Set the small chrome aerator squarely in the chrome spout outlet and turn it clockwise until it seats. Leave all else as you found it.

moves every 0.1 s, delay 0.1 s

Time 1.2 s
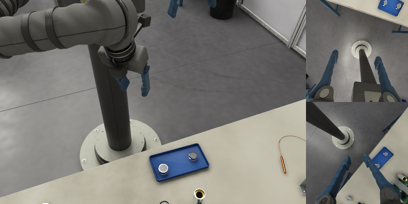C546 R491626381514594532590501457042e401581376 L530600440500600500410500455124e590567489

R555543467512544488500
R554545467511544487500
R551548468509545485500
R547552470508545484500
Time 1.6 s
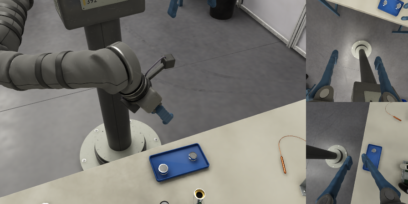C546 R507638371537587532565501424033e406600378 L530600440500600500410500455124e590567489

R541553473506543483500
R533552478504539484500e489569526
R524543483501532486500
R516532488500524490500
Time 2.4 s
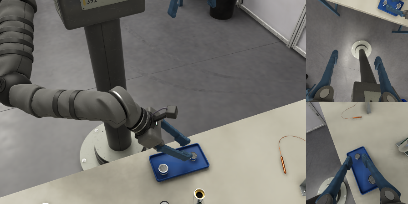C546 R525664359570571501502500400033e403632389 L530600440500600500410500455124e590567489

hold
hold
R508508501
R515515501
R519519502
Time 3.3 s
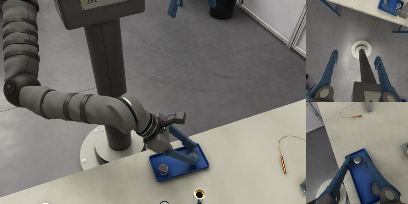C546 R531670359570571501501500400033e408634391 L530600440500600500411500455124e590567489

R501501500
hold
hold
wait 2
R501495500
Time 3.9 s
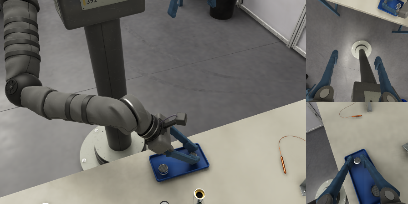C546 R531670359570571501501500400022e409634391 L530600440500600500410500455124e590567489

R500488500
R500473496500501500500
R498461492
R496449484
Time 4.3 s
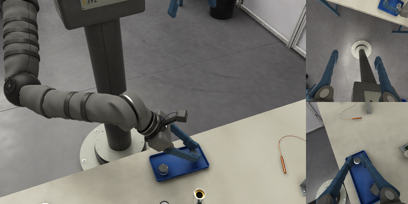C546 R531665359571571500501500400022e409633390 L530600440500600500410500455124e590567489

R494444477500501500500
R491447465
R489455454
R486469444500501500500e509472490
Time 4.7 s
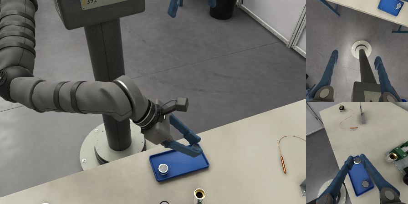C546 R529648351570571500500500400022e409623385 L530600440500600500410500455124e590567489

R485482439
R485493440500502500500
R486497445
R489500458
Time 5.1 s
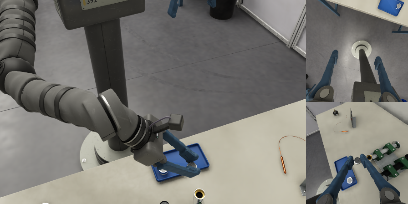C546 R524642332571571500499501400022e413614382 L530600440500600500410500455124e590567489

R492500471
R496501484
R498500492
hold
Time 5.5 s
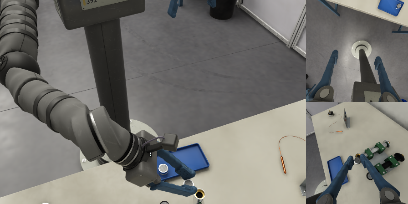C546 R522642322571571499498500400022e417609381 L530600440500600500410500455124e590567489

R500500499
hold
hold
R507502500
R513505500
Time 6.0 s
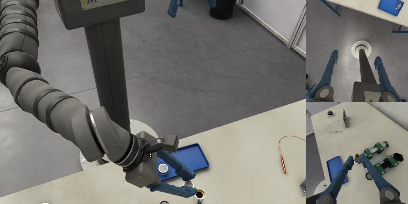C546 R522642322571571499498500400022e417609381 L530600440500600500410500455124e590567489

R520510500
R521514500
R516515500
R509514499
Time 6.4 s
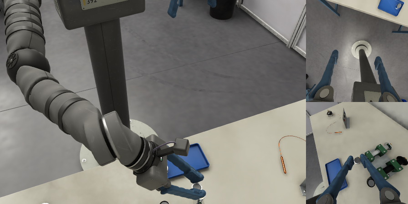C546 R527646322571571499498500400022e423608382 L530600440500600500411500455124e590567489

R503512499
R501509500
R500507500
R500506500
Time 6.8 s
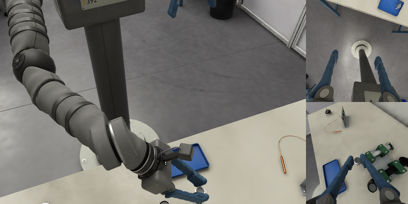C546 R529649322571571499498500400022e426608384 L530600440500600500410500455124e590567489

hold
hold
hold
R500503499500510500500
R500504499500521500500e477525501
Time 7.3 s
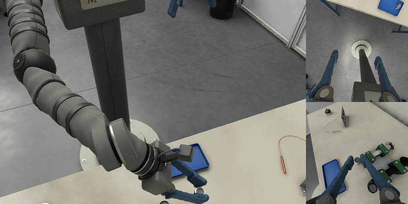C546 R529650322571571499498500400022e426609384 L530600440500600500410500455124e590567489

R499504498500533500500e473533503
R499504498500541500500e480531506
R499504498500544500500e491524507
R499504498500544499500
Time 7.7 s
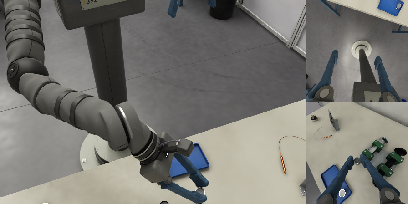C546 R529650321566571478469499405022e419617384 L530600440500600500411500455124e590567489

R500503499500542499500e509495501
R500503500501542499500e514467492
R499504500501543499500e524443489
R498504499501544499500e539436495
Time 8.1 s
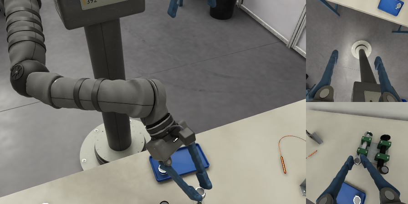C546 R529650321548571449428499431022e421617385 L530600440500600500410500455124e590567489

R497505499501548499500e559441510
R497505499501553499500e580452529
R497505499500551499500e587466543
R497504500500544499500e584481553
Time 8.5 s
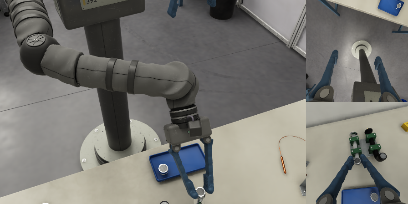C546 R528650320516571432403499476022e437597386 L530600441500600500411500455124e590567489

R498503500499530499500e561494546
hold
hold
hold
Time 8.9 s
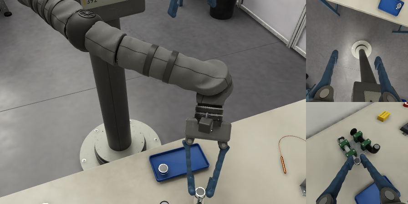C546 R528650320489571430401499515022e460592400 L530600440500600500411500455124e590567489

R499503500500501499500
hold
hold
R500500500500500500500
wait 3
R500502500500500500511
R499503500
hold
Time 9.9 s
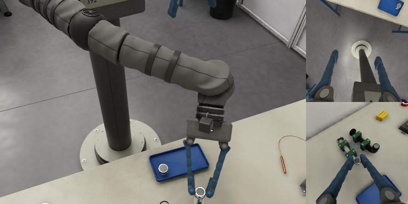C546 R528650320488570430401499517022e461592401 L530600440500600500410500455124e590567489

R500502500501499499500e497495497
R501500499501491499500e480485482
R502499499501480499500e461474467
R500500498502464500500e435471452
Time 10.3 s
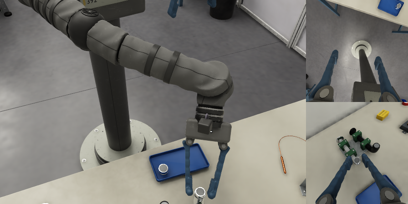C546 R528651320490571430401500514033e459591400 L530600440500600500411500455124e590567489

R500501500504451501500e418477449
R501501502505443501500
R503500504505440501500
R503497504503444500500
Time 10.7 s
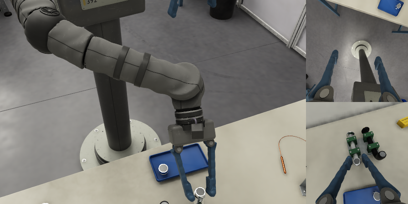C546 R528651320520573434405498469033e437583385 L530600440500600500410500455124e590567489

R503496503502449500500
R502496501502455499500
R502497500501465499500
R501497499500475499500
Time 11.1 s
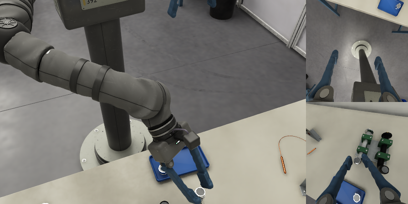C546 R529651321551576459438499422033e420586379 L530600440500600500410500455124e590567489

R501498500500482499500
R501498500500486500500
R501500501501487500500
R501500501500487500500
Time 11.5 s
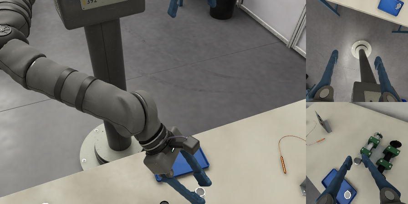C546 R529650321560576473459500409033e418590378 L530600440500600500411500455124e590567489

R501500501500487500500
R500500500500487500500
R500500501501487501500
R500500501500484501500
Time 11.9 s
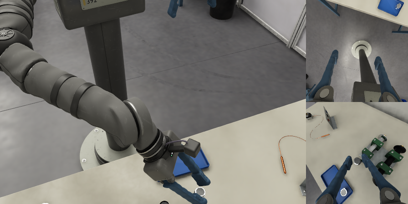C546 R529650321563576482472500404033e419592379 L530600440500600500410500455124e590567489

R501500501500479501500
R501500501500479501481
R501500502500485500500
R501499502500492500500
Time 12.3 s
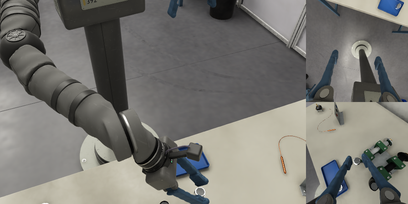C546 R529650321564577493489500401033e427594381 L530600440500600500410500455124e590567489

hold
R500500499500504500500
R500500499500514500500
R500500498500525500500
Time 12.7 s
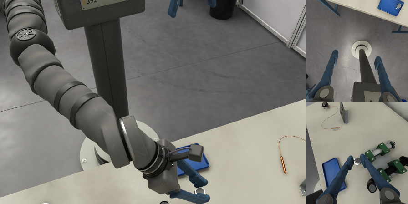C546 R529650322564577499498500400022e430594382 L530600440500600500410500455124e590567489

R499500497500533500500
R499500497500537500490e478485493
R499500498500539500500e491483497
R499501498500541500500e505481501
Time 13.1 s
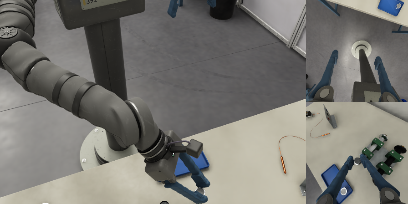C546 R529650321560577479467500406022e420591379 L530600440500600500411500455124e590567489

R499501498500542499500
R498501498500547499500
R497501498500553499500
R497501497500557500500
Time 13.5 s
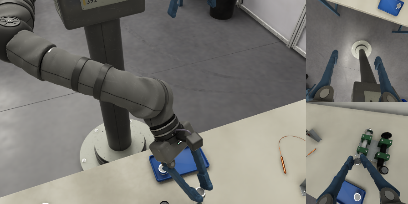C546 R529650320544577454428500431022e424584380 L530600440500600500410500455124e590567489

R496501497499559500500
R497501498499553500500
R497500499499543499511
R498500499499528499500
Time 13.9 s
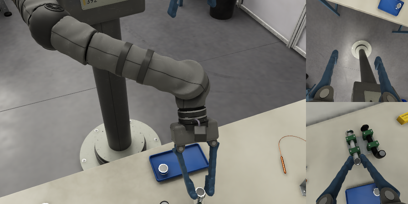C546 R528650320508577437401499487022e447583390 L530600440500600500410500455124e590567489

hold
hold
hold
R501501501500493500500
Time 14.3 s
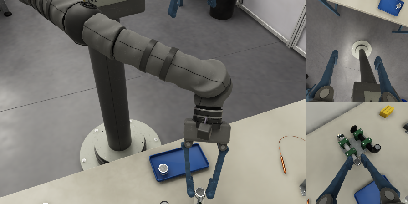C546 R527650319492576436401500511033e459587399 L530600440500600500410500455124e590567489

R502501501500483500500
R501501500500468500500
R502501500501455500500
R503500502501446499500
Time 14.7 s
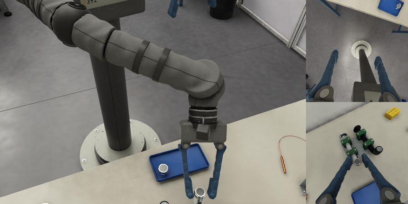C546 R528650319502576435400499497033e451584393 L530600440500600500410500455124e590567489

R504499504501442499500
R503499504501451499500
R502498502500464499500
R502498501500476499500
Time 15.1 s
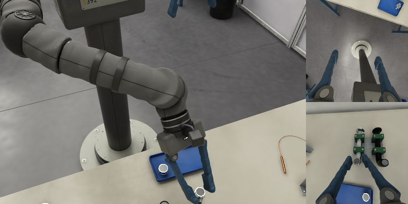C546 R529651320536577448419499442033e428583381 L530600440500600500410500455124e590567489

R501499500500482499500
R500501501501484499500e489503497
R500500500501485499500e491502498
R501500501500485499500
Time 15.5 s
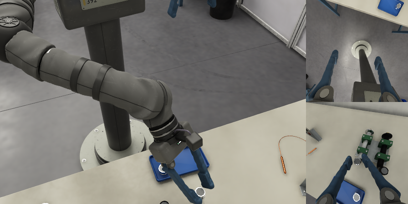C546 R529650320549577458435499424033e421585379 L530600440500600500411500455124e590567489

R501499501500486500500
R500500501500481500500
R500500501500473500500
R500501501500466500500
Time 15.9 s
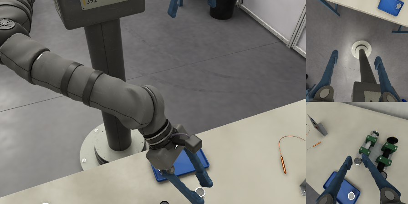C546 R529650321554577466447500415033e419587379 L530600440500600500410500455124e590567489

R501500502500463500500
R502500503500465499481
R502499503500473499500
R501500502500483499500
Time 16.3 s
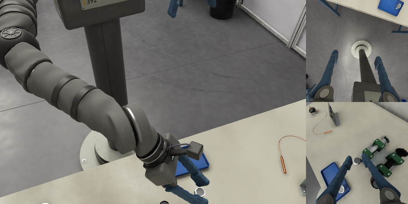C546 R529650321563577490484500401033e424592380 L530600440500600500410500455124e590567489

hold
hold
R500500499500505500500
R500500499499515500500
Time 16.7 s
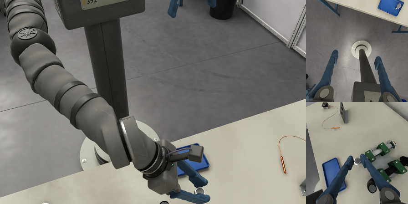C546 R530650322564577500499501400022e431594382 L530600440500600500410500455124e590567489

R499500498499526500500
R499500497499533500500
R499500498500537500500
R499500498500539500500e493479497
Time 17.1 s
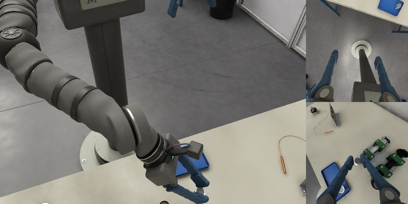C546 R529650321562577485476500403022e422591379 L530600440500600500410500455124e590567489

R499500498500540500500
R498500498500542500500
R498501498500546499500
R497500498500552499500
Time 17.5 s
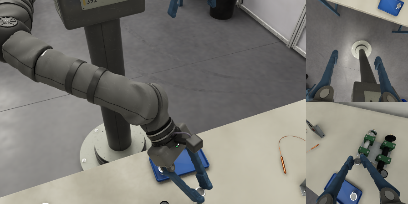C546 R529650321551577462441500419022e422584379 L530600440500600500411500455124e590567489

R497501498500557500500
R496501498499559500500
R496500498499553500500
R497500499499543500511
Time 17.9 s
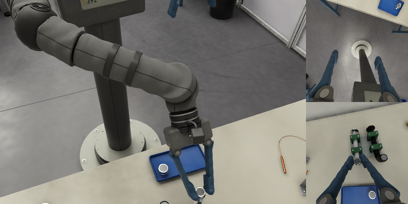C546 R528650320518577439404500472022e440580386 L530600440500600500410500455124e590567489

R498500500499528500500
R498500500499516499500
hold
hold
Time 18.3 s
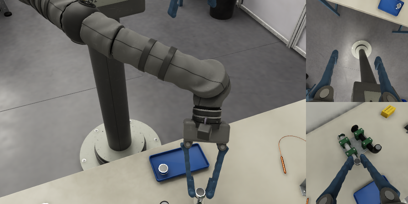C546 R528650320494577436400499509022e459586399 L530600440500600500410500455124e590567489

hold
R501501501
hold
hold
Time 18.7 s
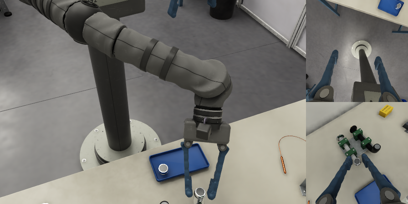C546 R527650320492576436401500512033e459586400 L530600440500600500411500455124e590567489

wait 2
R501500500500490500500
R501500499500480501500
R501500499501465500500
R502500500501453500500
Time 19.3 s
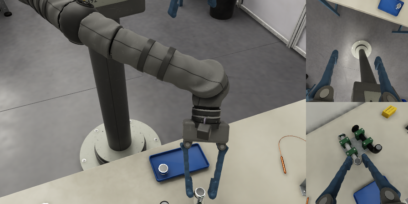C546 R528651320497576435400500504033e455584396 L530600440500600500411500455124e590567489

R503500502501444499500
R503499504501441499500
R503498504501445499500
R503497503501450499500e455512485
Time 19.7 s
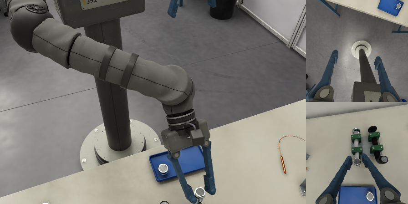C546 R528651320526577442409499458033e432581383 L530600440500600500410500455124e590567489

R502498502500457498500e471514491
R502497500500467498500
R501498500500476498500
R501499500500482499500
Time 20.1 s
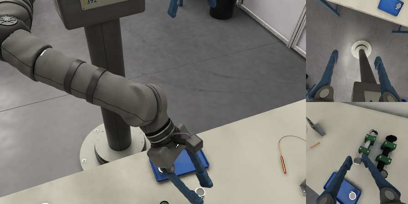C546 R529651321554577466447499415033e420585379 L530600440500600500410500455124e590567489

R500499500500485499500
R500500501500487499500
R500500501500487499500
R501500501500487500500
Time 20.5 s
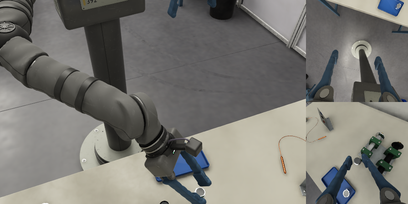C546 R529650321560577477464500407033e420588379 L530600440500600500410500455124e590567489

R501500500500487500500
R501500501500486500500
R500500501500481500500
R500501502500478500481
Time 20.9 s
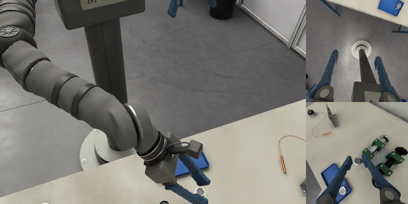C546 R530650321562577486478500402033e422591379 L530600440500600500411500455124e590567489

R501501502500482500500
hold
hold
R500500500500501500500
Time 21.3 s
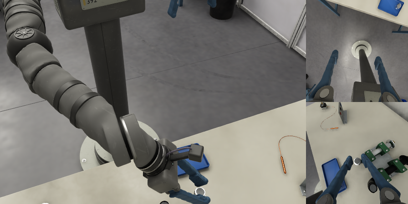C546 R530651322564577499498500400023e430593382 L530600440500600500411500455124e590567489

R499500499500510500500
R499500498500520500500
R499500498500529500490
R499500498500534500500
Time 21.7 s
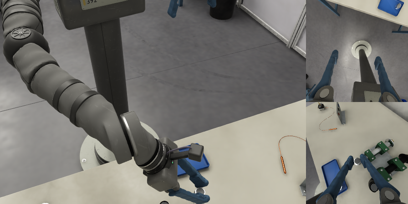C546 R530651321564577493489500401021e426593381 L530600440500600500410500455124e590567489

R498500498500537500500e487478496
R498500498500540500500e498484499
R498500498500542500500e510490503
R498500498500546500500e526487508
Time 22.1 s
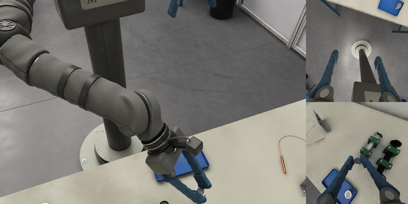C546 R529651321555577469451500413021e420586379 L530600440500600500411500455124e590567489

R497500498500551499500e543484514
R496500498500556499500
R496501498500559499500
R496500498500556499500
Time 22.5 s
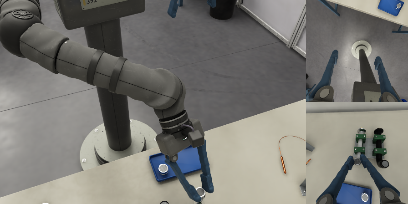C546 R529651320531577444413499450021e431582382 L530600440500600500410500455124e590567489

R496500499499548499500
R497500500499535499511
hold
hold
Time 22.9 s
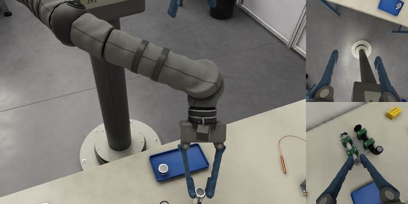C546 R528651320500577436400499499021e455585396 L530600440500600500411500455124e590567489

hold
R500500500500497499500
R502500501500488500500
R502500500500475500500
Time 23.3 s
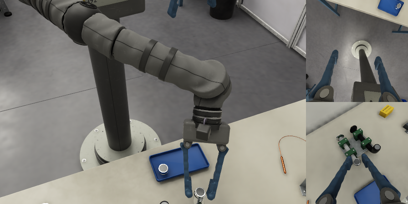C546 R527651320493577436401500511032e459586399 L530600440500600500410500455124e590567489

R502501500501460500500
R503500501501449500500
R503500503501443499500
R503499504501446499500
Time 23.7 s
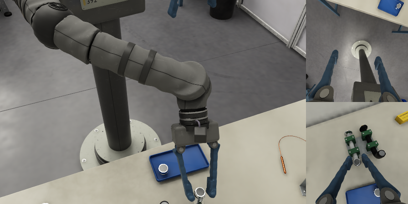C546 R528651319515577438403499475032e442582387 L530600440500600500410500455124e590567489

R502498503500459499500
R502498502500472499500
R502499501500480499500
R501500500501484499500e488504497
